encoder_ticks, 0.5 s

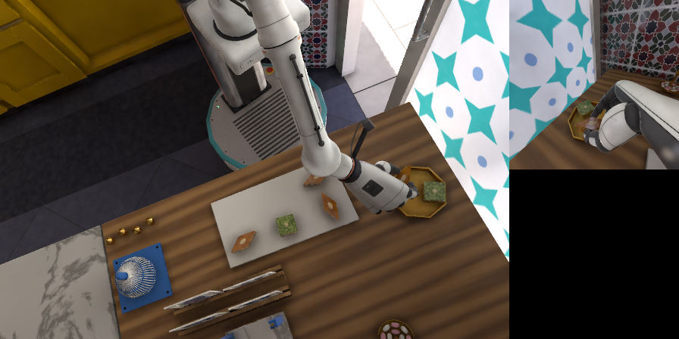R joints 11 46 97 -79 -43 114, 736 67 80, -2 60 -80, 100 3 -1, 15, tips 22 41 176, 21 93 178, 9 62 98, -14 58 87, -31 56 79. Torso joints 575. Base. Camera 831 -281 1011, -37 4 -93, 55 81 -18
2177,2572,3154,1149,1554,3347,15,22,41,176,21,93,178,9,62,98,-14,58,87,-31,56,79,575,0,0,2048

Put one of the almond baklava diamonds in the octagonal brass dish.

2169,2602,3153,1191,1571,3291,0,22,44,176,21,91,177,9,62,97,-14,58,86,-30,56,79,575,0,0,2048
